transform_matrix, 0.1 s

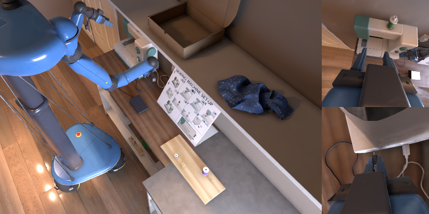R 570 -251 838, 16 39 -91, 93 -37 0, 13. L 577 41 1160, 66 -25 -71, -36 -93 0, 50. Base. Camera -403 -1063 2168, 48 34 -81, 57 -82 0
right matrix: 0.331 0.931 0.156 0.570 0.844 -0.366 0.393 -0.251 0.423 0.001 -0.906 0.838; gripper: 0.013
left matrix: 0.661 -0.364 0.656 0.577 -0.261 -0.932 -0.254 0.041 0.704 -0.003 -0.711 1.160; gripper: 0.050
base: 0.000 0.000 0.000

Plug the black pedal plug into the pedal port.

right matrix: 0.332 0.930 0.158 0.573 0.843 -0.367 0.392 -0.246 0.423 0.003 -0.906 0.839; gripper: 0.000
left matrix: 0.661 -0.364 0.656 0.576 -0.261 -0.931 -0.254 0.041 0.704 -0.003 -0.710 1.160
